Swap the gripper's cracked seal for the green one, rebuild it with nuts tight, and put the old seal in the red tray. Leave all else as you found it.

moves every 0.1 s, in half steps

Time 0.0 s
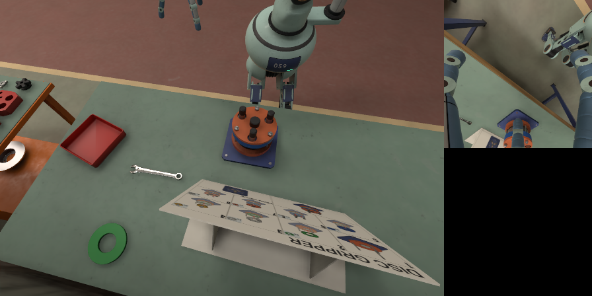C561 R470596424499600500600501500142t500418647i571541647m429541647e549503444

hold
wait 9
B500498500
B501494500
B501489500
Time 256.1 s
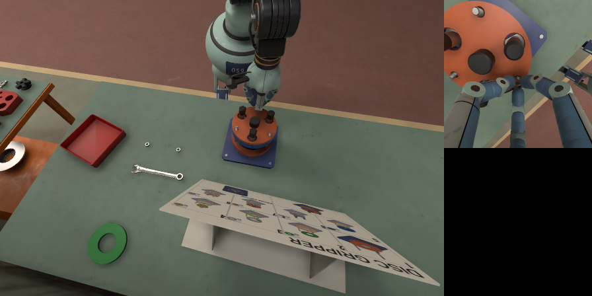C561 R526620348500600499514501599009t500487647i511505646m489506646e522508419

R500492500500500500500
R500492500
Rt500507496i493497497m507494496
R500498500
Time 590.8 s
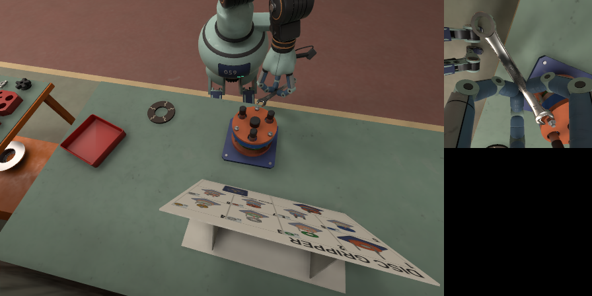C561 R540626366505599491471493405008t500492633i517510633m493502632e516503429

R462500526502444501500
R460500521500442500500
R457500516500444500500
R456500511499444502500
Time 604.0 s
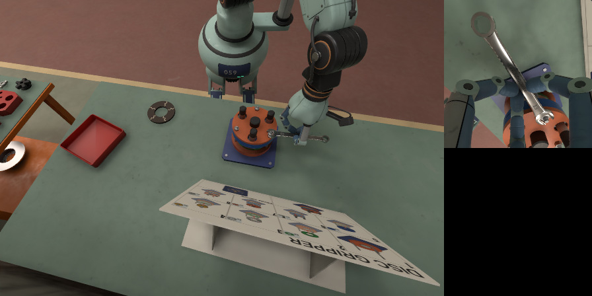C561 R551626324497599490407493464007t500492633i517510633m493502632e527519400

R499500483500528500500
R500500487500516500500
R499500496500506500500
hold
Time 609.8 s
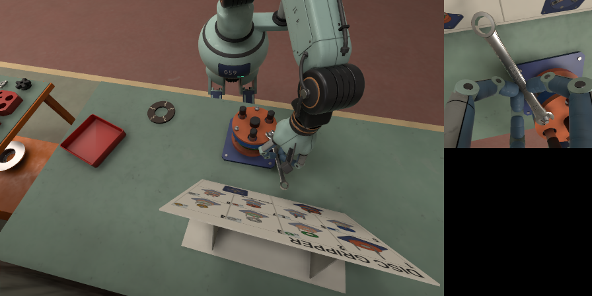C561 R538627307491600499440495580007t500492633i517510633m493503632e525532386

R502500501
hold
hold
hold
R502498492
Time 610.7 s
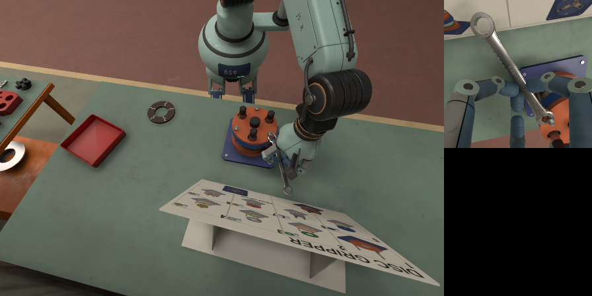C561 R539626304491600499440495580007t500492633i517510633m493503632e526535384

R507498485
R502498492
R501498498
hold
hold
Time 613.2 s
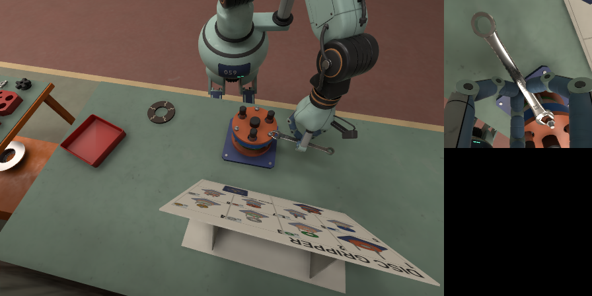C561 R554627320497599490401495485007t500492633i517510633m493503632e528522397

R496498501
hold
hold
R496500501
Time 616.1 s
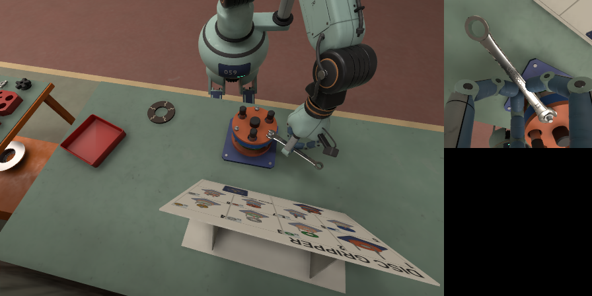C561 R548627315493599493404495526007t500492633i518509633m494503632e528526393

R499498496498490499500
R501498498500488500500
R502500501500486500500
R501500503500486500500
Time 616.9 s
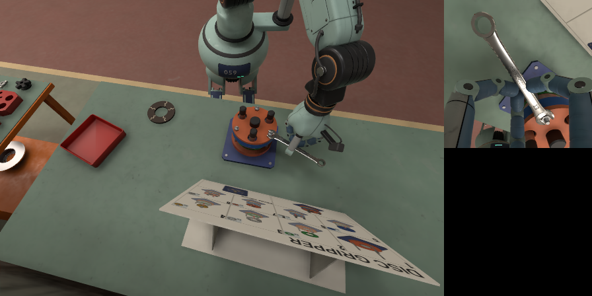C561 R549627316494599491401495512007t500492633i517510633m493503632e528524394

hold
hold
R505500497
R512500495
R517500493
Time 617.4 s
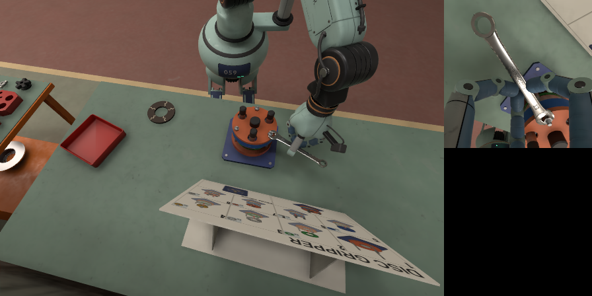C561 R551627315494599491401495512007t500492633i517510633m493503632e528525394

R517500493
R517498493
R514496494
R508496496
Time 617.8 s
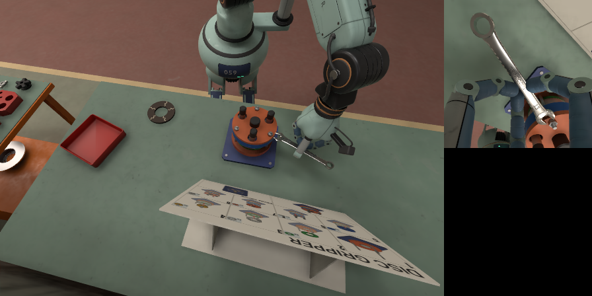C561 R554626314494599491401495512007t500492633i517510633m494503632e530526393

R503498499
hold
hold
R500482500505500497500
R498462499508500494500
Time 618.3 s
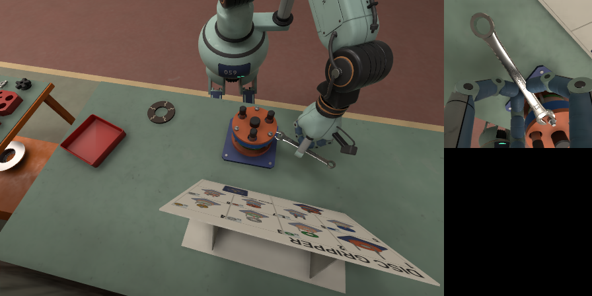C561 R554624314496600493401496512007t500492633i517510633m494503632e530526393

R497442497511500491500
R488434498511500493500
R457446497506496496500
R420466495503490499500
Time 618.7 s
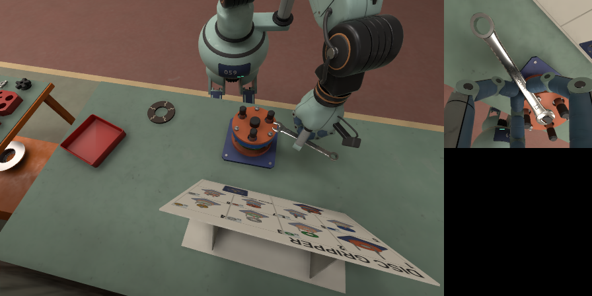C561 R548612313500600498400500510007t500492633i517510633m494503632e526524394

R394484495503488499500
R382494494500488500500
R378498494500488500500
R380500495500488500500
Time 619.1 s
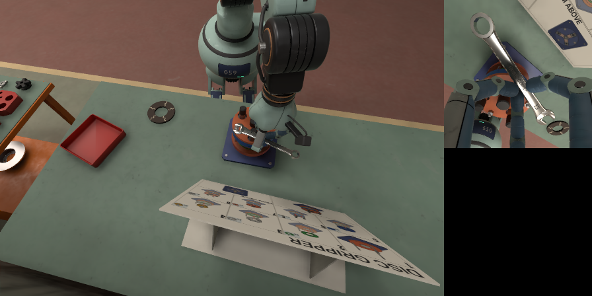C561 R522610312501600499400501500007t500492633i517510633m494503632e517521395

R378500494499488502500
R380500495499488502500
R380500495500488500500
R378500494500488500500
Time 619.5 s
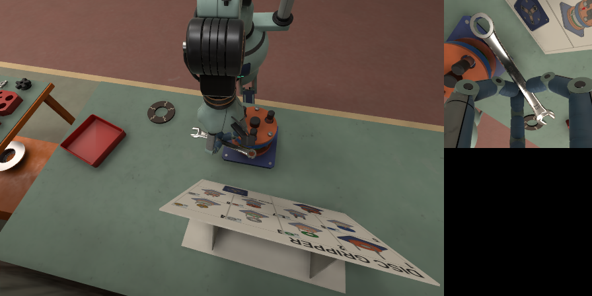C561 R496611311501600499400501491007t500492633i517510633m494503632e507522395

R380500493499488502500
R380500493501488503500
R380498493499488502500
R380502495499488502500
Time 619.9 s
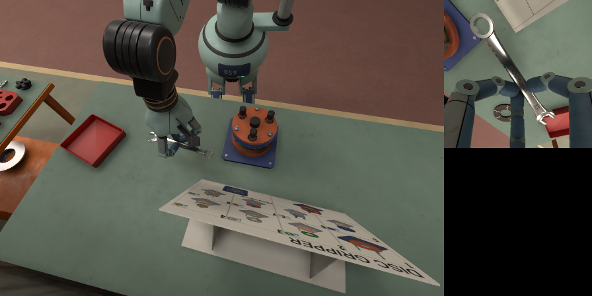C561 R469610310500600499402500482007t500492633i517510633m494503632e496526392

R382514494500488500500
R391532494500488500500
R413564495499488502500
R442592498499488502500
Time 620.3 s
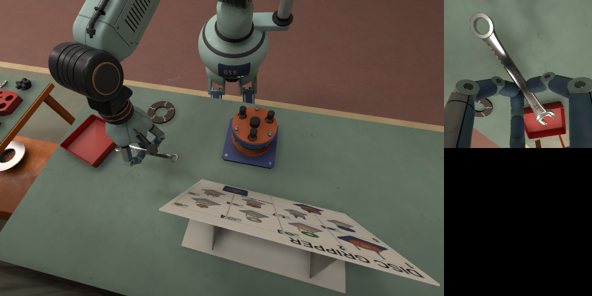C561 R448621310501600499404500473007t500492633i517510633m494503632e485536387

R471604499499490502500
R492604499499492502500
R502594501
R502580501
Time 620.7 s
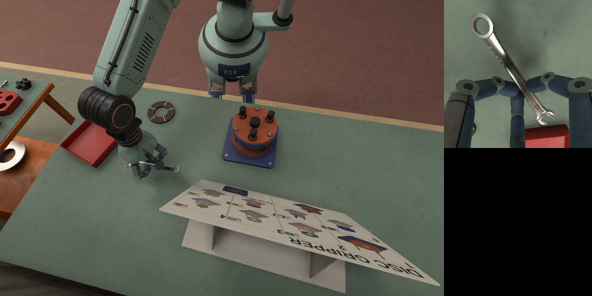C561 R445642309500600500405500468007t500492633i517510633m494503632e481545382

R502560501
R502546501
R500528500
R500514500
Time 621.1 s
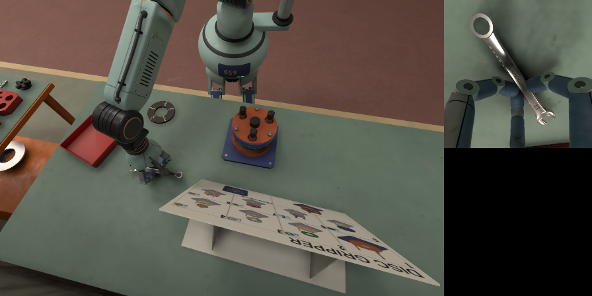C561 R445651309500600499405500468007t500492633i517510633m494503632e480549380

R500508500
R500508500
R500508500
R500508500
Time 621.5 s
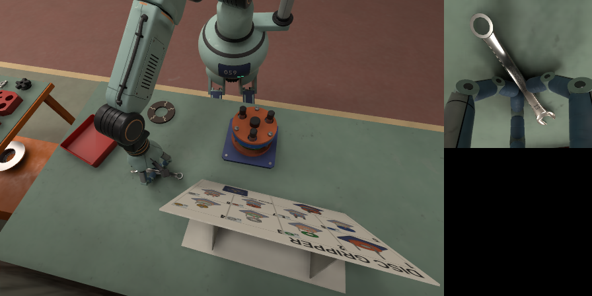C561 R445653309500600499405500468007t500492632i517510633m494503632e480550379

Rt500499499i497498498m500501499
R500502500t500491501i500500499m492506500
Rt500486501i503502500m487509501
Rt500486501m487509500
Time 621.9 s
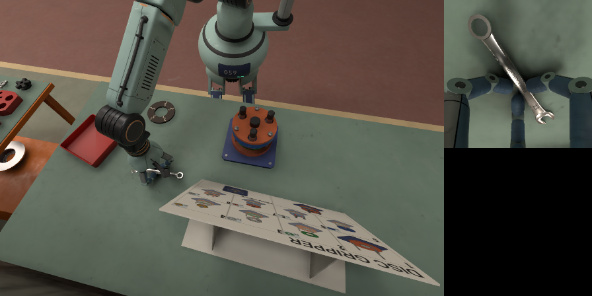C561 R445653309500600499405500468017t500484633i517510632m488507632e480551379

Rt500492499
Rt500497499m496502500
hold
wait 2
R500482500t500495500i505503500m496503500
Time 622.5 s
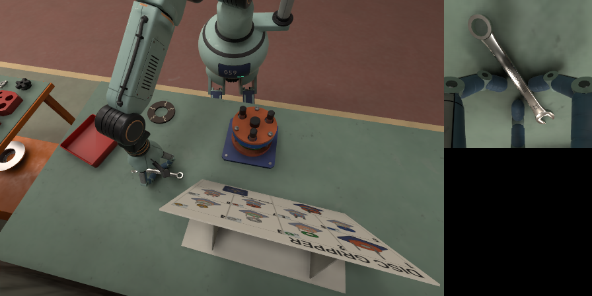C561 R445653309500600499405500468031t500476632i520512633m479512633e480551379

R499464502
R497448510m496502500
R495442523
R487456555
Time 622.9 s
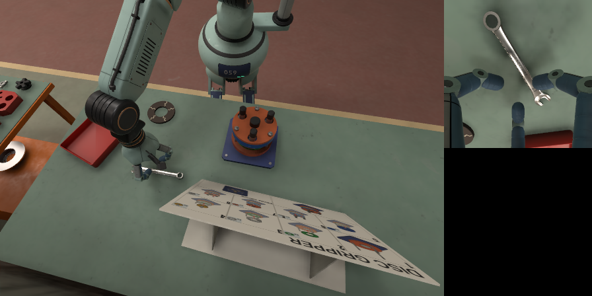C561 R445643312500600499405499468041t500472632i525514633m475514633e481544383

R477476585
R471490604
R470498612
R470500614
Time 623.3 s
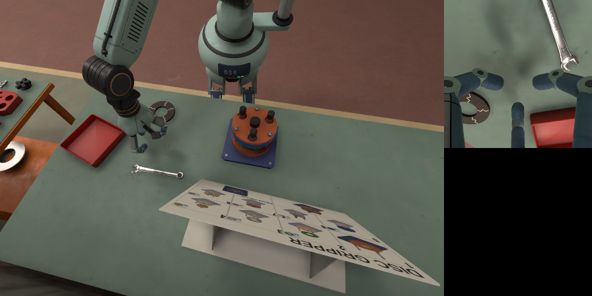C561 R439640333500600498405499468042t500471632i525515633m475514633e480530394

R471500610
R473500603
R475498591
R481498574
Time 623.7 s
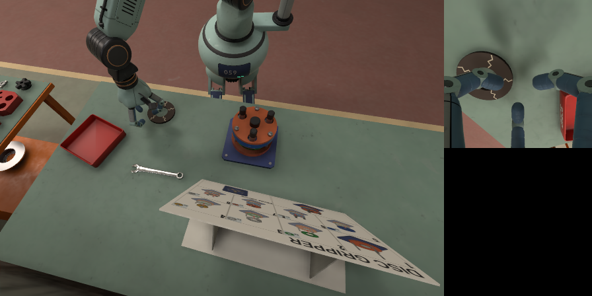C561 R433640355500600498405499468042t500471632i525515633m475514633e480522404

R484500558
R490500532
R497500510
hold
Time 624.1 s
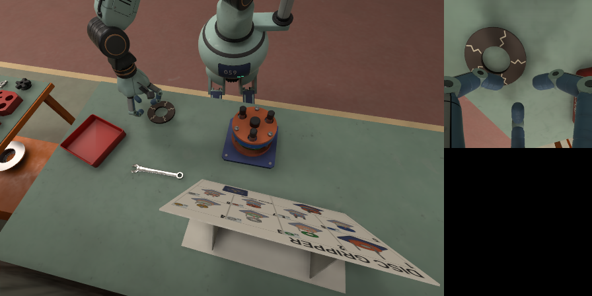C561 R431640363500600499405499468042t500471632i525515633m475514633e479519408

hold
R500522500499500504500
R500546500497500510500
R502554501496500511500
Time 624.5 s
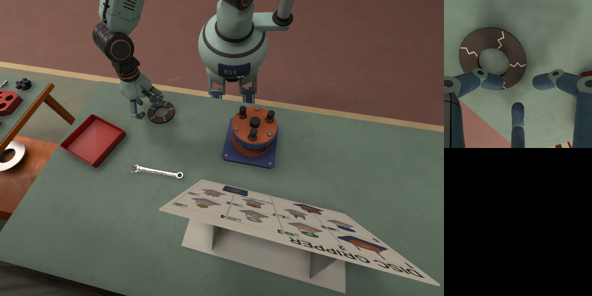C561 R431643363498600498405497468042t500471632i525515633m475514633e478521406

R502546501495500509500
R500536500496500505500
R499528502
R500514500
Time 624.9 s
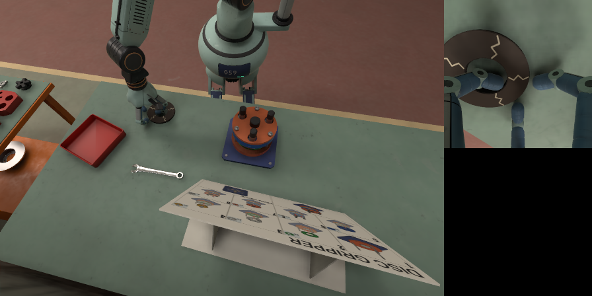C561 R431653363492600496405491469042t500471632i525515633m475514633e477524403

hold
hold
Rt500499501
R500504500t500505501i495497500m504498500
hold
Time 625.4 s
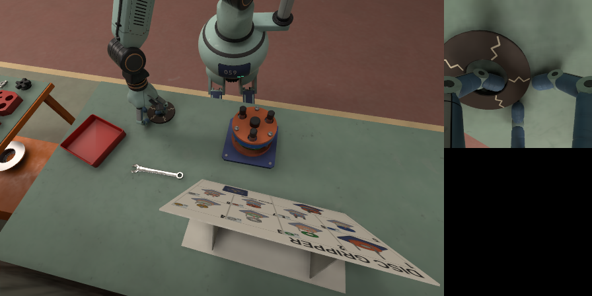C561 R431654363492600496405492468037t500474632i523513633m476514633e477524403

Rm504498500
Rt500502501i495497500m504498500
Rt500497501i500500499m504497500
Rt500499500i497498498m502498499
R498504499t500504498i492495494m507496495
Rt500509496i487492492m512493492
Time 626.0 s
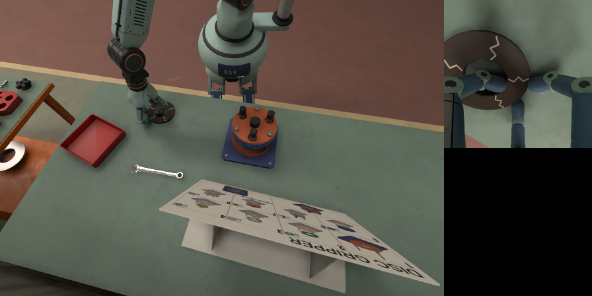C561 R431654363492600496405492469030t500475631i519511632m481511632e476524403

Rt500510495i487491491m513492491
Rt500512495i488490492m512491492
Rt500511495i491490494m510491493
Ri493490494m508490493
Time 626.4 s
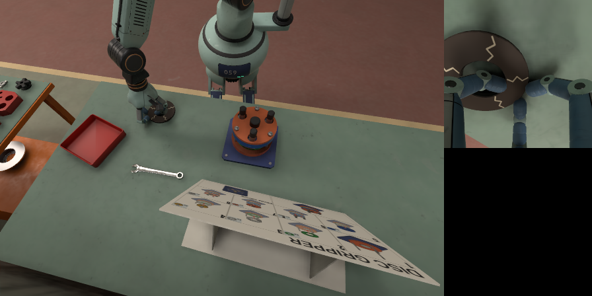C561 R431654363492600496405491468025t500476631i514511631m485512631e477524403

Ri493489494m508489493
R500500500
R500492500
R500482500i494488494m507488493
R500472500
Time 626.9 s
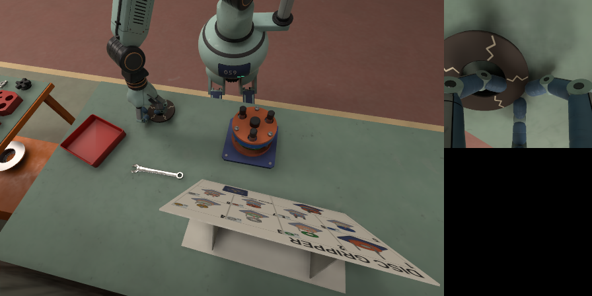C561 R431652363492600496405491468025t500476632i514511631m485511631e477523404

R500466500
R498466499
R498468499
R500480500t500512494i496488494m506488493
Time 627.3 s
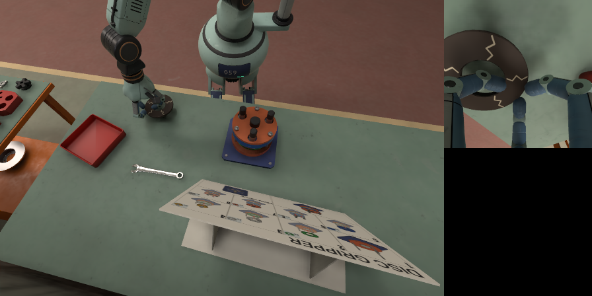C561 R431645363492600496405491469024t500475632i513511632m485511632e480520407

hold
hold
hold
R495474496499490502500
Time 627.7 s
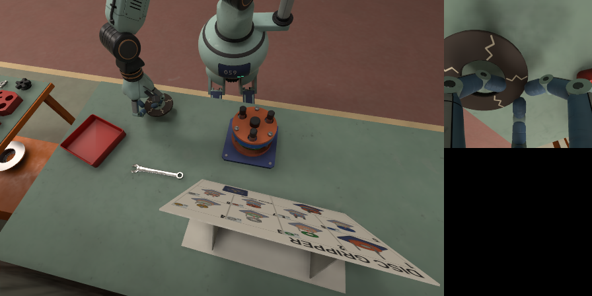C561 R431644363492600496405491469024t500475632i514510632m485511632e480519407

R487450489496480505500t500513493i497488494m504488492
R462452473494470504500
R436470452494460504500
R415490437497454501500i498488495m504487493
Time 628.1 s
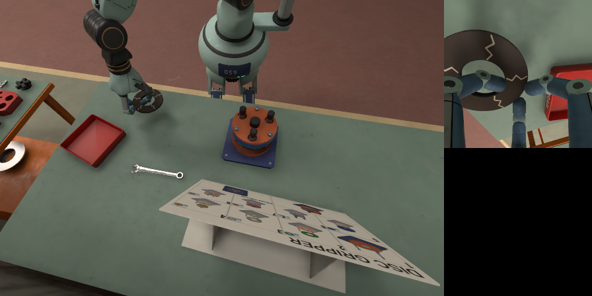C561 R423635357490599491415487449024t500475632i514510632m485511631e479519409

R403498429500450500500
R400500426497448501500
R402500426497450501500
R410502433497458501500
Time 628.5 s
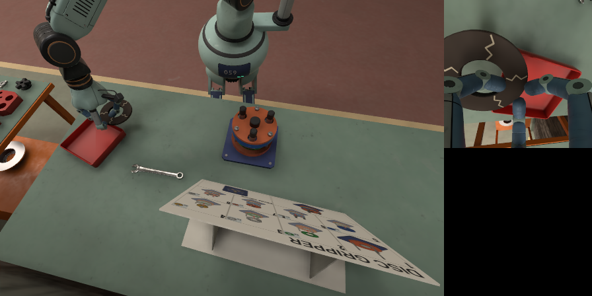C561 R404635344493599488437486424024t500475632i514510632m485510631e464534400

R420502441497468501500
R434500451497482501500
R448500460
R469500478
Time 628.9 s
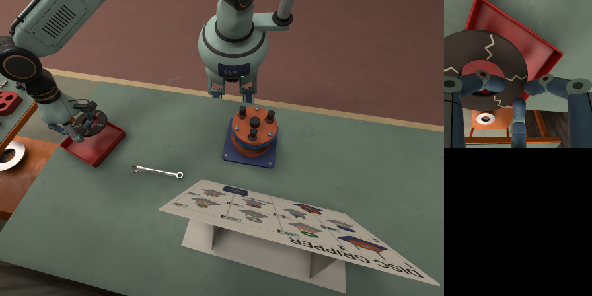C561 R387635331496599486453486413025t500475632i514510632m485510631e453552395

hold
Rm503487494
hold
R501504498
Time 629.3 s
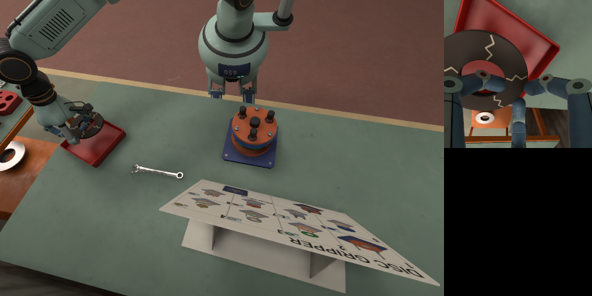C561 R386635330495599486453485413025t500475632i514510632m485510631e452554395

R499520496
R497536495499502497500
R497544495
R499544497
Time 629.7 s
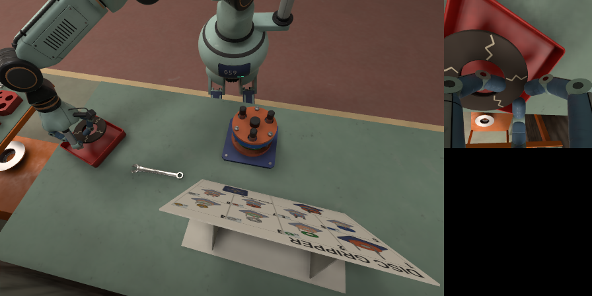C561 R385641329496599485452485414024t500475632i514510632m485510631e451558394

R501544498
R500542500
R502534501
R500522500t500510495i497494497m505494496
